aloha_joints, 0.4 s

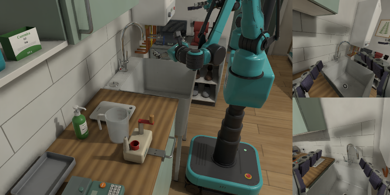R joints 61 5 152 86 90 112, 393 -302 763, 87 48 -7, 42 -83 -37, 116. L joints 52 29 156 86 101 112, 449 303 712, 66 -75 -7, -68 -63 38, 116. Torso joints 322. Camera 235 1313 1089, 24 -79 -56, -96 -28 -2
[0.902, 0.499, 2.720, 1.500, 1.756, 1.946, 1.00, 1.062, 0.085, 2.657, 1.501, 1.563, 1.954, 1.00, 0.322]

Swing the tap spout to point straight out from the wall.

[0.903, 0.508, 2.729, 1.500, 1.756, 1.947, 1.00, 1.063, 0.100, 2.673, 1.500, 1.564, 1.954, 1.00, 0.295]
